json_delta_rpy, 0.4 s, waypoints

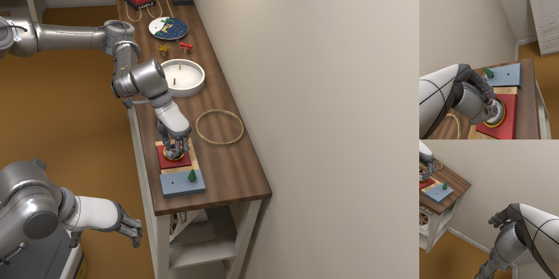R 571 -255 203, 0 0 -100, 94 34 0, 104, tips 9 -10 133, 25 112 135, 7 113 135, -11 113 131. L 632 134 57, 0 0 -100, -85 53 0, 11, tips 16 -37 134, 26 -65 136, 6 -63 135, -11 -46 60. Camera 793 -674 995, -5 68 -73, 98 16 8

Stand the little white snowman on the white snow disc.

{"right": {"position": {"x": -0.3, "y": -0.2, "z": 0.1}, "rotation": {"roll": 0.0, "pitch": 0.0, "yaw": -0.2}}, "left": {"position": {"x": 0.0, "y": 0.0, "z": 30.0}, "rotation": {"roll": 0.2, "pitch": -0.1, "yaw": 0.2}, "grip": 0.32, "thumb": {"thumb_x": -1.7, "thumb_y": 10.5, "thumb_z": 0.0}, "index": {"index_x": -0.6, "index_y": -10.5, "index_z": -1.1}, "middle": {"middle_x": 0.0, "middle_y": -13.0, "middle_z": 0.0}, "ring": {"ring_x": 0.0, "ring_y": 1.1, "ring_z": 6.2}}}
